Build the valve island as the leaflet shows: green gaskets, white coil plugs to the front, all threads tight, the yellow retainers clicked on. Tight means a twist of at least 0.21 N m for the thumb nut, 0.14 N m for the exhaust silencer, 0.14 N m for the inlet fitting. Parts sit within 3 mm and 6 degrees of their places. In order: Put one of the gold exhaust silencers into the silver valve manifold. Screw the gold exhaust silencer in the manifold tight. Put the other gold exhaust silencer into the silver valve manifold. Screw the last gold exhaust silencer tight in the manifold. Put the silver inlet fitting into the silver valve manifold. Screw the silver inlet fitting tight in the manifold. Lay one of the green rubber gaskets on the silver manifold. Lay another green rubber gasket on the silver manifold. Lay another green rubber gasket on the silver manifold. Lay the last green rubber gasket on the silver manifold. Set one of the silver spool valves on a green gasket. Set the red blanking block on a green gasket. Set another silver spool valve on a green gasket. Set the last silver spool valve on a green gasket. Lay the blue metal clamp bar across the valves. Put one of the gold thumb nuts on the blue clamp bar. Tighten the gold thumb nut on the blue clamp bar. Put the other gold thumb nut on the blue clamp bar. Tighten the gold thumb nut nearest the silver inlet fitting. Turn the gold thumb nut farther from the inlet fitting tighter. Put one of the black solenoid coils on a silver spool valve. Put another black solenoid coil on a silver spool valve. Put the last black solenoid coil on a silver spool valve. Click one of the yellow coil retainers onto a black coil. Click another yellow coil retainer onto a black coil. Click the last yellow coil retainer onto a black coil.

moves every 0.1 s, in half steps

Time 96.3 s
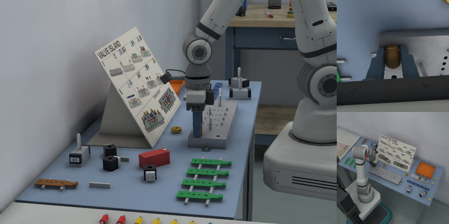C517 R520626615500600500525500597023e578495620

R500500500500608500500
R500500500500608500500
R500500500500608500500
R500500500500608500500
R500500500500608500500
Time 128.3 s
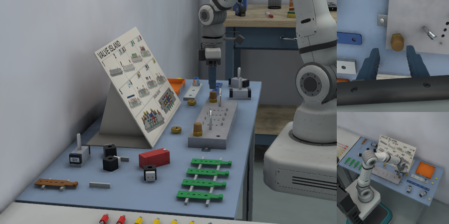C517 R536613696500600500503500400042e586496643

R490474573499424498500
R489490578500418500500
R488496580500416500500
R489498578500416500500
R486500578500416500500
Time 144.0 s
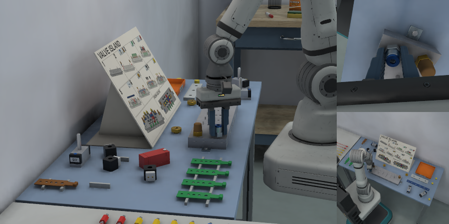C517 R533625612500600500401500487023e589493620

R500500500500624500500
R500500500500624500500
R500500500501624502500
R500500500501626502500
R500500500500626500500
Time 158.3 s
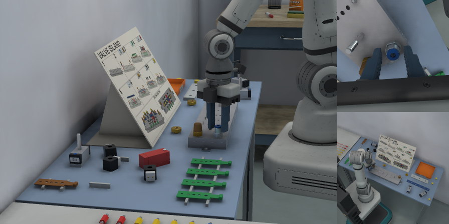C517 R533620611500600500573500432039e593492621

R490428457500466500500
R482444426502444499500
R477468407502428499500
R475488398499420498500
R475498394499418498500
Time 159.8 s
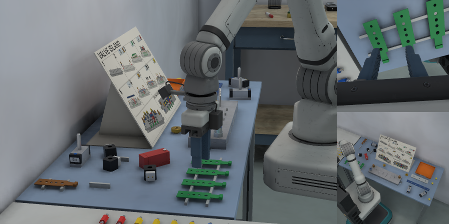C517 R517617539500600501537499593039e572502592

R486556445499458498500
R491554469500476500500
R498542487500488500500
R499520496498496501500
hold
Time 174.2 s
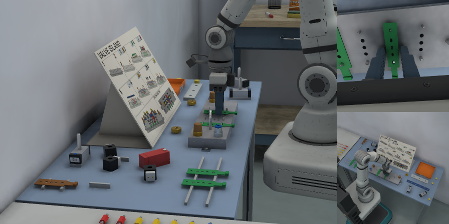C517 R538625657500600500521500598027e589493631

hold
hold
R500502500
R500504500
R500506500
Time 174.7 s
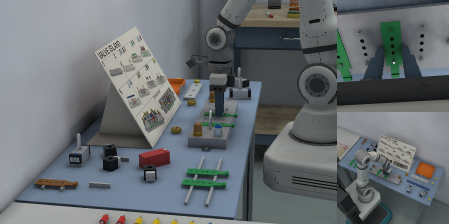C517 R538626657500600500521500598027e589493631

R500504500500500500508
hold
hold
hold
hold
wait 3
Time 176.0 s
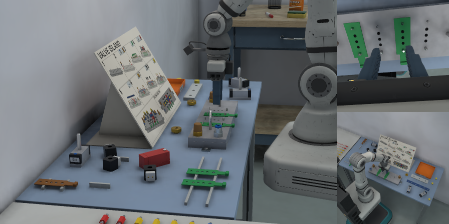C517 R535613650500600500521500598039e600492625

R469464383
R476480373
R485490368
R493498368
R495500368
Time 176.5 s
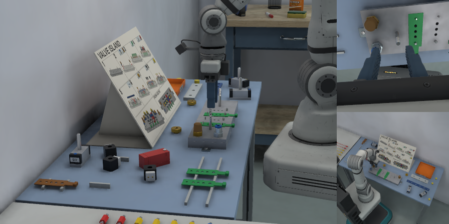C517 R530607619500600501521499598039e603492623

R488504368
R481508369
R478514369
R478520369
R479532376
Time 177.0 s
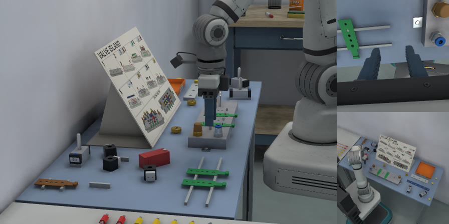C517 R526610586500600501521499598039e592493616

R479542386
R483554408
R487560430
R493560458
R496552478
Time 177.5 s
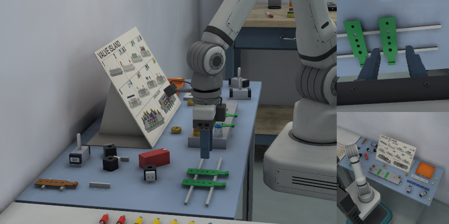C517 R522622565500600500521500598039e576498602

R500532493
hold
hold
R500500500
hold
R500508500
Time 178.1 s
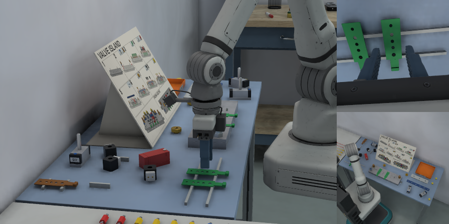C517 R522626564500600500521500598039e574499600

R500518500501498502500
R500524500
R500518500
R500514500
R500512500
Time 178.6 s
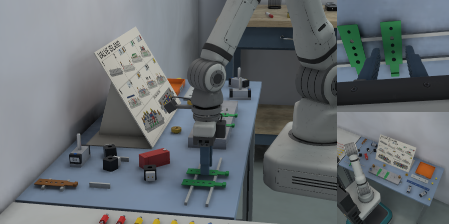C517 R522631564499600500520500598039e571501598

R500512500
hold
R500504500500500500460
hold
hold
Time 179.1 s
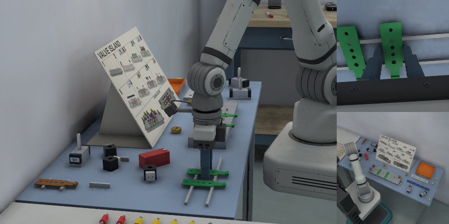C517 R522633564500600500520500598029e570502597

hold
hold
hold
hold
hold
R500486500
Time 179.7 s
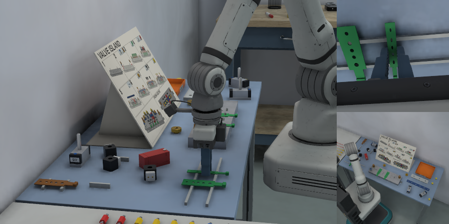C517 R522632564500600500520500598012e570502597

R501462502
R502434513
R505416534
R510416566
R517430598
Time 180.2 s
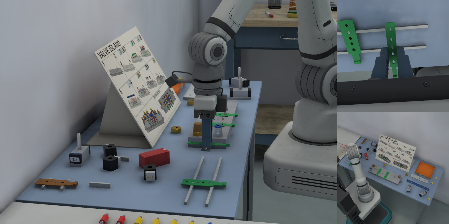C517 R524615573499600500520501598012e582496608

R521448620
R524464630
R524478635
R524488637
R524494637
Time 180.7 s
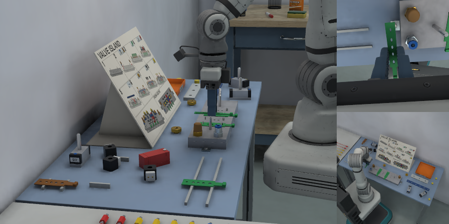C517 R529608606499600499520501598012e600492621

R524498637
R521506637
R517514635
R516526621
R518538600
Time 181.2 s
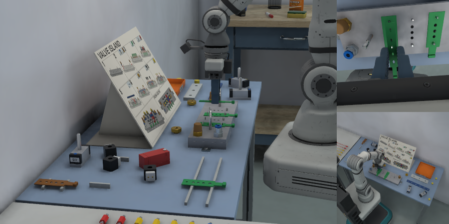C517 R534611638499600499520501598012e604492623

R516546571
R510552540502500499500
R505542516
R501522504
hold
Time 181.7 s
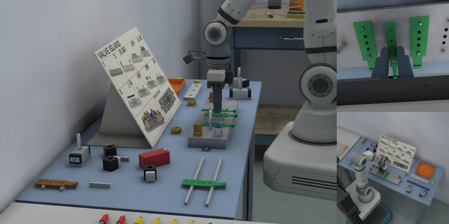C517 R536620646500600500520500598012e595492626

R500500500
hold
R500502500
R502510499
R502520499500502500500
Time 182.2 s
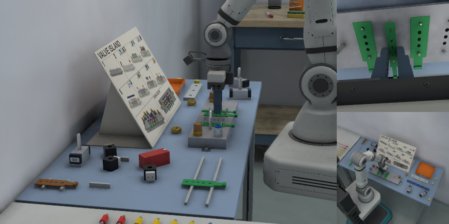C517 R536621646500600500520500598012e594492626

R500522500
R500516500
R501510502
R500508500
R500506500
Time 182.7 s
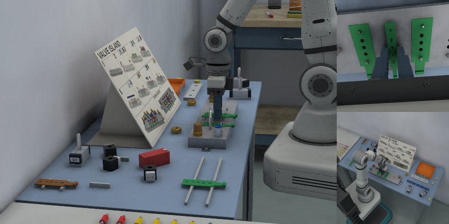C517 R536625646500600500521500598012e590493628

R500502500500500500516
R500502500
R500504500
hold
hold
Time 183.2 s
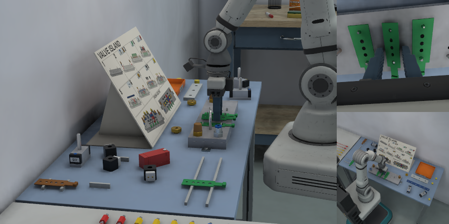C517 R536625646500600500521500598028e590493628

hold
hold
R500500500
R500502500
R500504500
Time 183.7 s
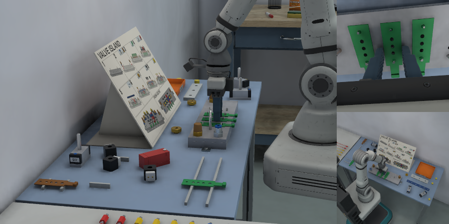C517 R536626646500600500521500598028e590493628

R500506500500500500507
hold
hold
hold
hold
hold
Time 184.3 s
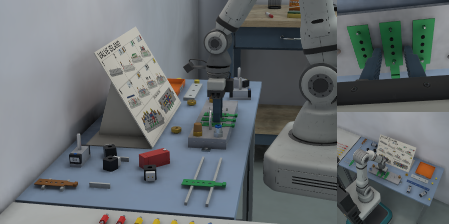C517 R536626646500600500521500598035e589493628

R500466500
R499434496500500500504
R493414470
R484420439
R478444401
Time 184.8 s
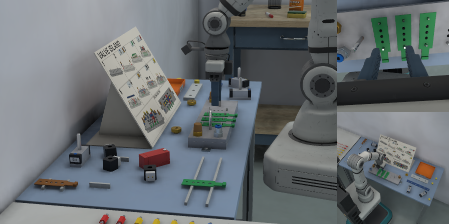C517 R534610638499600500521500598039e603492623

R481470376
R480490365
R476498363
R475500361
R475502361
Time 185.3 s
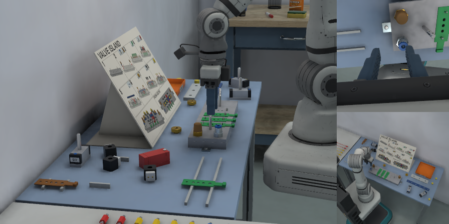C517 R529607604500600501521499598039e601492622

R475504361
R475506361
R475512361
R476518363
R477530367
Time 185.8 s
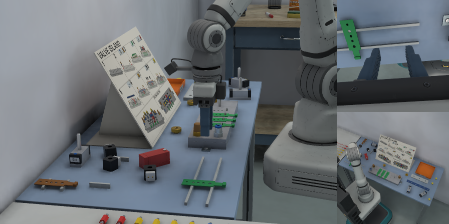C517 R522610569500600501521499598039e586494611

R479542376
R483554398
R486562422
R491562452
R495556474
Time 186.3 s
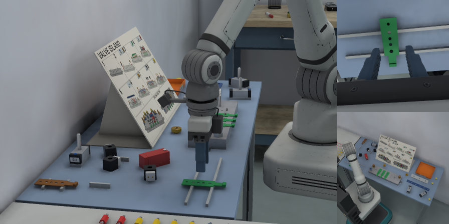C517 R519623549500600500521500598039e572502594

R498536491
hold
R501502502500500500500
hold
R500500500
R500506500
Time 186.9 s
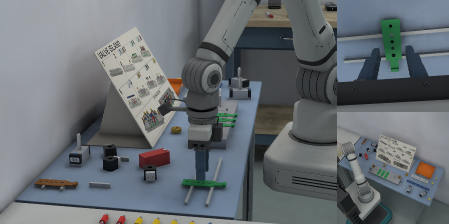C517 R519627548500600500521500598039e569503592

R500516500
R500522500
R500518500
R500512500
R500512500
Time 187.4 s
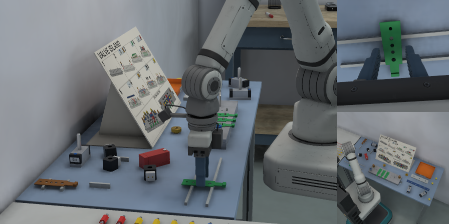C517 R519631548500600500521500598039e567505590

R500510500
R500508500
R500502500500498500460
hold
R500500500
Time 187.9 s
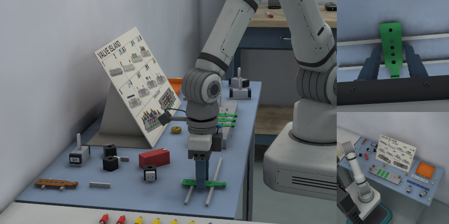C517 R519632548500600500520500598037e567506589

hold
hold
hold
hold
hold
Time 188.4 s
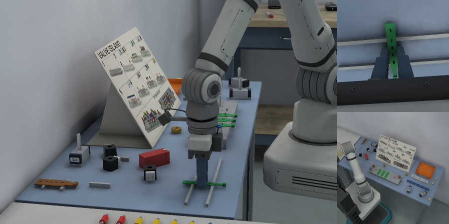C517 R519632548500600500520500598012e567506589

R500486500
R500462500
R501436512
R507418532
R511418564
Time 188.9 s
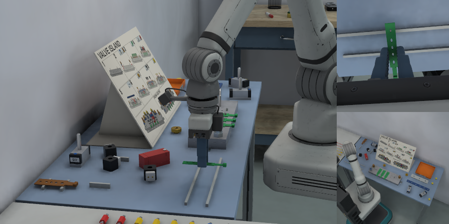C517 R520619553500600500520500598012e573501596

R519428594
R521448617
R525464629
R526478633
R526486636
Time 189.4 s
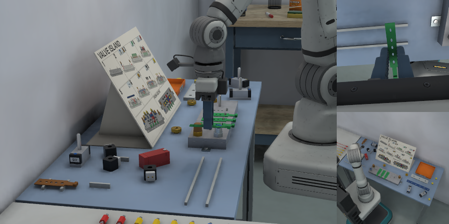C517 R525608583500600499520501598012e589493614

R526492636
R526496636
R517500635
R503502636502502499500
R497502638
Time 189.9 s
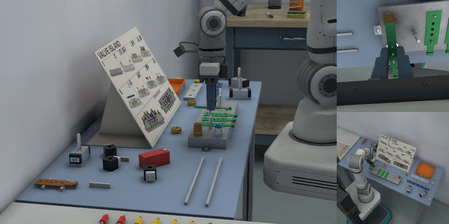C517 R529608617500600499521501598012e602492622

R501500640
R514500638
R523502636
R535508632
R544514625
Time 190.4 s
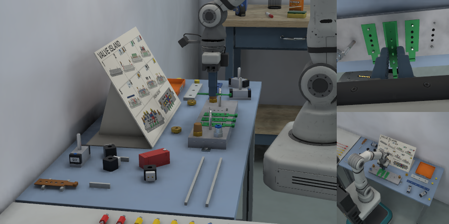C517 R534608651500600499521501598012e602492624

R546526611
R539538591
R525548566
R513552538
R505542516
